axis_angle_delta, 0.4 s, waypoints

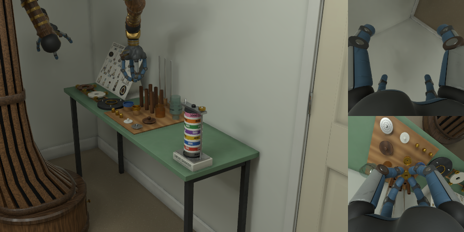R 516 -311 230, 0 0 -100, 27 96 1, 23, tips 0 -21 179, 22 1 179, 0 21 179, -21 0 178. L 395 581 246, 39 42 -82, -23 -82 -53, 195, tips 0 110 179, 110 0 179, 0 -110 179, -110 0 179. Base. Camera -583 -2370 951, 51 77 -37, 84 -55 0

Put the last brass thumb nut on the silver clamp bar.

right position: -0.9 -14.3 3.6; rotation: 0.01 0.02 1.00 8.1; gripper: 0.9; thumb: -0.1 1.1 -0.6; index: -1.6 0.0 -0.8; middle: 0.1 -1.7 -0.9; ring: 1.1 0.1 -0.5
left position: 0.0 0.0 0.0
base: 0.0 0.0 0.0
